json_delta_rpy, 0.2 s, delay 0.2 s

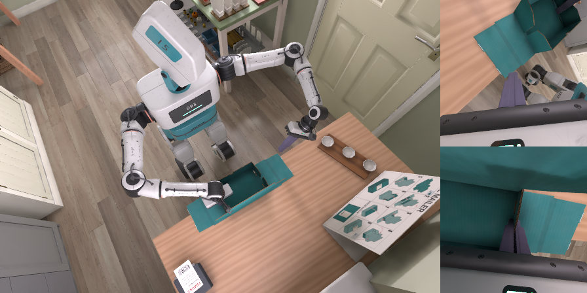R 504 -105 796, 0 0 -100, -4 -100 0, 2. L 457 285 854, -5 -56 -83, -45 -73 52, 0. Base. Camera 742 -133 1954, -39 14 -91, 53 84 -9

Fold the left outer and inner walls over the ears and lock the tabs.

{"right": {"grip": 0.00}, "left": {"position": {"x": -4.8, "y": 12.7, "z": -13.8}, "rotation": {"roll": -3.0, "pitch": 2.6, "yaw": 7.2}}}
